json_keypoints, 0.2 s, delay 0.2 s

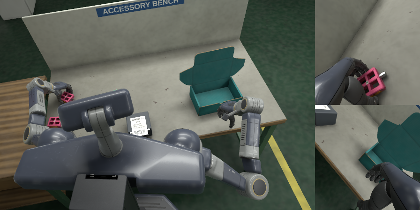R 379 -421 132, -8 -4 -100, 87 49 -9, 60, tips 15 9 125, 21 84 125, 4 84 125, -13 85 122, -28 87 109. L 615 469 19, 0 0 -100, -92 40 0, 68, tips 15 -6 124, 21 -88 125, 4 -89 125, -12 -88 121, -27 -93 108. Base. Camera -319 -198 1172, 60 8 -79, 5 -100 -6
{"right": {"points": [388.7, -416.5, 251.2, 344.9, -441.1, 135.1, 413.9, -401.8, 128.1], "thumb": [14.7, 9.4, 124.5], "index": [21.2, 84.3, 125.1], "middle": [3.6, 83.9, 125.3], "ring": [-12.5, 85.1, 121.6], "little": [-27.8, 86.8, 109.1]}, "left": {"points": [615.7, 468.5, 139.1, 574.8, 485.9, 19.3, 655.4, 451.3, 18.9], "thumb": [15.3, -5.5, 124.3], "index": [21.2, -87.5, 125.1], "middle": [3.7, -88.9, 125.2], "ring": [-12.2, -88.2, 121.3], "little": [-27.5, -92.7, 107.9]}, "base": [0.0, 0.0, 0.000]}

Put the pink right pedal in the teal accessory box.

{"right": {"points": [388.9, -416.5, 251.1, 345.1, -441.0, 135.0, 414.0, -401.7, 128.1], "index": [21.1, 84.4, 125.1], "middle": [3.7, 84.0, 125.2], "little": [-28.0, 86.6, 108.8]}, "left": {"points": [615.2, 468.5, 137.1, 585.1, 481.3, 17.2, 644.4, 455.9, 16.9], "thumb": [15.3, -13.0, 124.3], "index": [21.2, -80.1, 125.1], "middle": [3.7, -81.0, 125.2], "ring": [-12.2, -79.8, 121.3], "little": [-27.6, -85.9, 109.0]}}
